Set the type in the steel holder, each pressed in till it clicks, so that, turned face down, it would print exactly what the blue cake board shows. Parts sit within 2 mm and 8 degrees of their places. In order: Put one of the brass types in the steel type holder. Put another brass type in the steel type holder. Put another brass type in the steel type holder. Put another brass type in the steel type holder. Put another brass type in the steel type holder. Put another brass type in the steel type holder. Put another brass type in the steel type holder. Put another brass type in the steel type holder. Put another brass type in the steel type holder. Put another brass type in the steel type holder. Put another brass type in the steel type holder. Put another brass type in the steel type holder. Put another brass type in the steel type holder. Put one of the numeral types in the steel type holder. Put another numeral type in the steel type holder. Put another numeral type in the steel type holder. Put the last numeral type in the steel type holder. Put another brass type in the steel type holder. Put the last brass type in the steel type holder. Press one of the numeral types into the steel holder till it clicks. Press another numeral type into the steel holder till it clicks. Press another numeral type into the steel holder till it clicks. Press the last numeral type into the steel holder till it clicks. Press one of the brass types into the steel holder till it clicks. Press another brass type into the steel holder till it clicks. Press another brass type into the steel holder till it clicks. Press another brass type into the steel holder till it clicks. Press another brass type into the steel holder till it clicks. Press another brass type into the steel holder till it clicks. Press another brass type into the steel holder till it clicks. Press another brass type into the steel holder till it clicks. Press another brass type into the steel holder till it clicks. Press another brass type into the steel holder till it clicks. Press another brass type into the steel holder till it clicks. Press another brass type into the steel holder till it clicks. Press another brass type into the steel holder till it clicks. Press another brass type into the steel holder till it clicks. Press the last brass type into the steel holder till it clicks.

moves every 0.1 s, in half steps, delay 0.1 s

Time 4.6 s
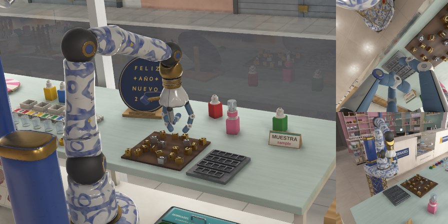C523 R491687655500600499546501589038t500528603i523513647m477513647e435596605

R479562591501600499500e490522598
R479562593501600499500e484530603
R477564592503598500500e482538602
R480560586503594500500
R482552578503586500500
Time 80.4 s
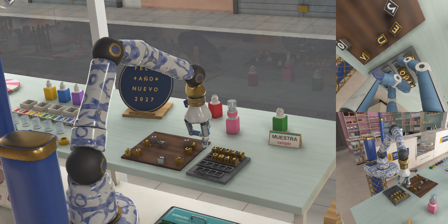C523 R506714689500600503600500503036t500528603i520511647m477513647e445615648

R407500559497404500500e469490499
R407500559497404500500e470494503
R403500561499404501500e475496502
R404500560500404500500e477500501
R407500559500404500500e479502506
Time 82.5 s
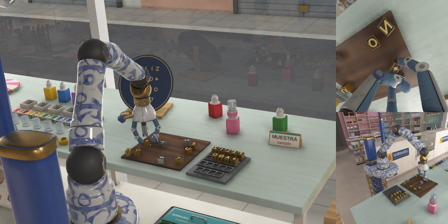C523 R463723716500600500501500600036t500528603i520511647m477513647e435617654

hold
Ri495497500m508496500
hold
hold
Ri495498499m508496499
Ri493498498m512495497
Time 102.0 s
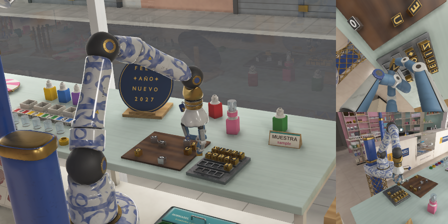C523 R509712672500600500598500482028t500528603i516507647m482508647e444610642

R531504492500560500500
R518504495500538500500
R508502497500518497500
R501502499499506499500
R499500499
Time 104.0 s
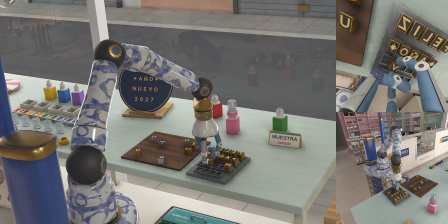C523 R516722670501600497576498435040t500528603i523510646m473514647e448619652

Ri499500501m502499500
Ri495498502m506497501
Ri492496502
Ri492496501
Ri498500499m502499499
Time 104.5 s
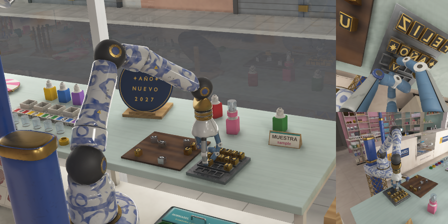C523 R516722670501600497576497435034t500528603i518508649m476512648e448619652

Ri502502497
Ri508506498
Ri508506497
Ri502501499
Ri497498501m500501500
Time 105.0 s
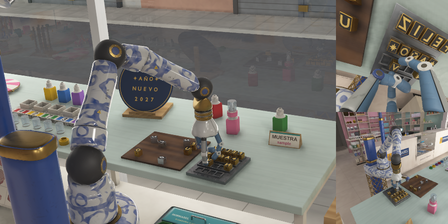C523 R516722670501600497576497435037t500528603i523513645m478512647e448619652

R500498500i495497502
R500486500i497498501
R497474500i499500500
R492470503500498500500m499501500
R481472510
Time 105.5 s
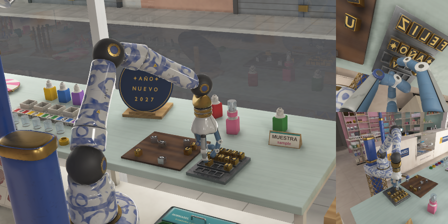C523 R515717671501600498576498435035t500528603i519511647m478513647e446617651

R456478523500496500500
R427488537500494500500
R402494550501492501500
R387498558501492501500
R382500561501492501500
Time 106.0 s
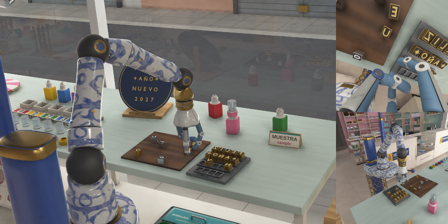C523 R495714681501600499580498439036t500528603i519511647m477513647e433612647

R382500561501492501500
R382500561500490503500e442498494
R383500560500490503500e443502498
R389506556501492501500
R402512550501492501500
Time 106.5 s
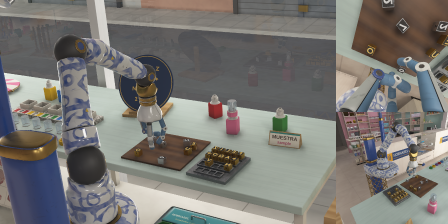C523 R464715697501600499584499446036t500528603i519511647m477513647e418611645

R431516535
R459516520500496503500
R481508510
R495502503501500501500
hold
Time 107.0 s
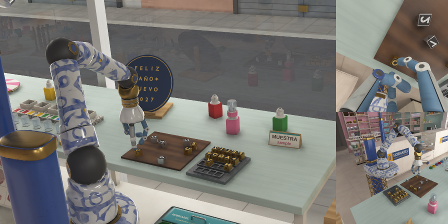C523 R454718702500600500586500449036t500528603i519511647m477513647e414613646

hold
R501512501
R501524501500502500500
R501526501
R501520501
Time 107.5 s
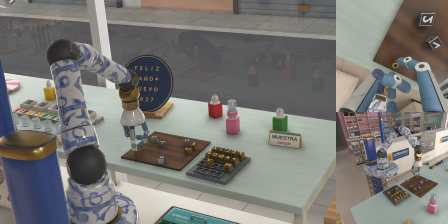C523 R454722703500600500585500448036t500528603i519511647m477513647e414614649

R500512500
hold
hold
hold
Ri495498500m508495500
hold
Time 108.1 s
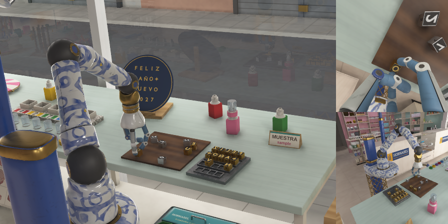C523 R454723703500600500585500448034t500528603i519510647m478512647e414615649

hold
Ri495498499m509496498
Ri493497498m513495496
Ri491497497m516494495
Ri488497495m517495493
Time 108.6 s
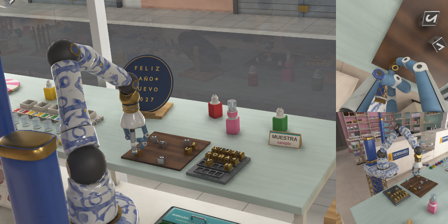C523 R454723703500600500585500448029t500528603i518508648m483508648e414615649

Ri485498494m518496492
Ri481499492m517499491
hold
hold
R501480499
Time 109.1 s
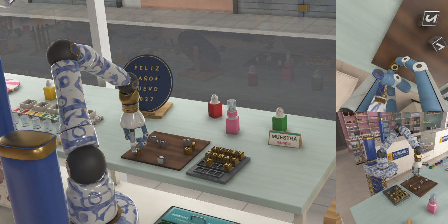C523 R454723703500600500585500448028t500528603i518508647m483507647e414615649

R501462499
R505452497
R518454492
R544464477
R577476461
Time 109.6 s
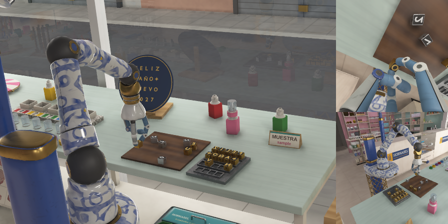C523 R458713700500600500585500448028t500528603i518508647m483508647e416611644

R607490445
R629496433e554498505
R639500428
R639500428
R630502431
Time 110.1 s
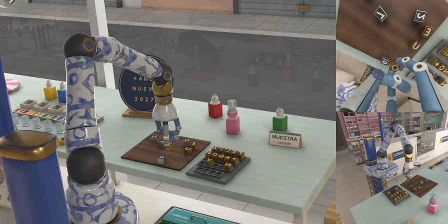C523 R491712683499600500585501448028t500528603i518508647m483508647e432610645

R615504439
R585504455
R554504473
R523502489
hold
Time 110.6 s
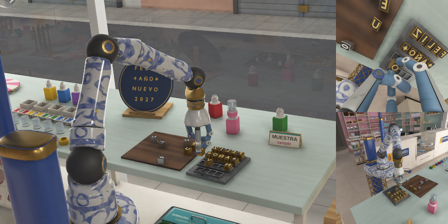C523 R510713673499600500585500448028t500528603i518508647m483508647e444613647

R500498500
hold
R500502500501498499500
R500520500504498496500
R500536500504500493500
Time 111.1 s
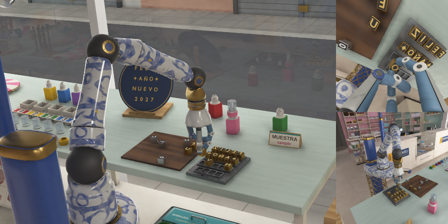C523 R510714673501600501586499449028t500528603i518508647m483508647e444613647

R500536500
R499526501
R499518499
R500512500
R500506500
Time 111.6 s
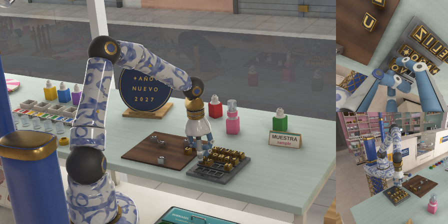C523 R510721673503600502585498448028t500528603i518508647m483508647e444615649

hold
hold
hold
Ri503502500m490506500
Ri504503500m489506499
Ri506503500m490506498
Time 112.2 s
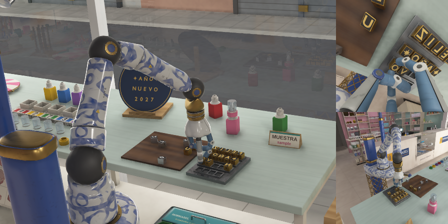C523 R510722673503600502586498448030t500528603i518509647m482508647e444615649

R500500500i503501501m494503500
Ri499500500m501500501
Ri497499500m503499502
Ri496499499m504499501
Ri498500499
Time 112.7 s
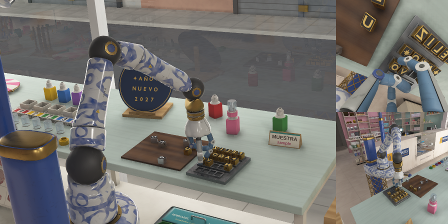C523 R510722673503600502586498448038t500528603i521511647m474513647e444615649

hold
Ri500501500
hold
hold
hold
